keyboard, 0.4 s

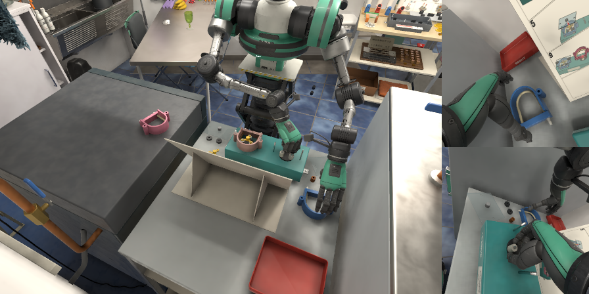R 261 751 682, -1 100 0, 57 1 -82, 13, tips 16 27 124, 15 67 126, 7 42 72, -10 41 64, -21 39 59. L 330 750 466, 0 100 -1, 32 1 95, 96, tips 15 23 117, 21 -115 119, 4 -116 120, -12 -116 116, -28 -113 96. Base. Camera 834, -2 73 68, 100 2 0

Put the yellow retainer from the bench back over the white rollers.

R> a8 r37 w3 e1 middle 0 1 1 ring 0 -1 2 L> a1 f31 s1 thumb 0 0 -1 index 0 -1 0
